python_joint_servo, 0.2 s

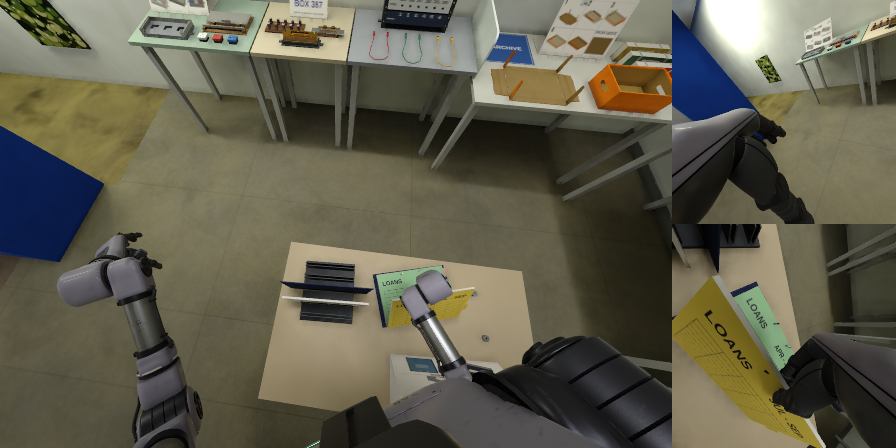R joints -34 3 112 -19 -79 1, 138 -359 973, -60 -33 -73, 80 -15 -58, 1, tips 15 38 124, 21 54 126, 5 53 125, -12 43 55, -28 41 51. L joints 14 23 96 10 -68 27, 575 432 1166, 14 -6 -99, -92 -39 -11, 96, tips 15 12 123, 26 -105 124, 5 -106 125, -16 -106 122, -40 -102 103. Torso joints 733. Base. Camera 212 -21 1820, 34 -13 -93, -37 -93 0
right.servo_j([-0.598, 0.045, 1.959, -0.335, -1.380, 0.012])
right.gripper.move(0.001)
right.move_thumb(0.015, 0.038, 0.124)
right.move_index(0.021, 0.054, 0.126)
right.move_middle(0.005, 0.053, 0.125)
right.move_ring(-0.012, 0.043, 0.055)
right.move_little(-0.028, 0.041, 0.051)
left.servo_j([0.253, 0.395, 1.667, 0.175, -1.188, 0.477])
left.gripper.move(0.096)
left.move_thumb(0.015, 0.012, 0.123)
left.move_index(0.026, -0.105, 0.124)
left.move_middle(0.005, -0.106, 0.125)
left.move_ring(-0.016, -0.106, 0.122)
left.move_little(-0.040, -0.102, 0.103)
torso.move(0.733)
base.move(0.000, 0.000, 0.000)

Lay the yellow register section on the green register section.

right.servo_j([-0.441, 0.082, 1.817, -0.255, -1.493, -0.035])
right.gripper.move(0.000)
right.move_thumb(0.019, 0.074, 0.104)
right.move_index(0.019, 0.031, 0.114)
right.move_middle(0.005, 0.039, 0.117)
left.servo_j([0.253, 0.396, 1.667, 0.176, -1.188, 0.476])
